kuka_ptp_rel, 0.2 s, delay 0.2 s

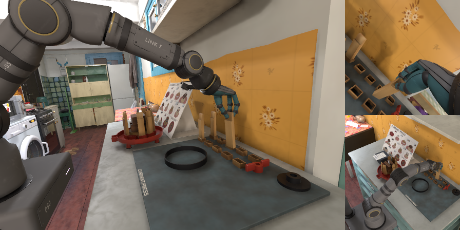R joints 15 40 21 76 -23 17 11, 690 17 159, 22 3 -97, 97 6 22, 3, tips 12 31 104, 20 45 105, 4 48 105. Torso joints 562. Base. Camera 356 -433 282, 29 93 -20, 95 -31 -8

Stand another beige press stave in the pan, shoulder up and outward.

PTP_REL {A1 18.82, A2 3.18, A3 18.24, A4 8.89, A5 3.10, A6 3.42, A7 -13.61}
GRIP(0.0)
SET_thumb({thumb_x 0.7, thumb_y -1.2, thumb_z 0.1})
SET_index({index_x 0.1, index_y 1.2, index_z 0.0})
SET_middle({middle_x 0.0, middle_y 1.2, middle_z 0.1})
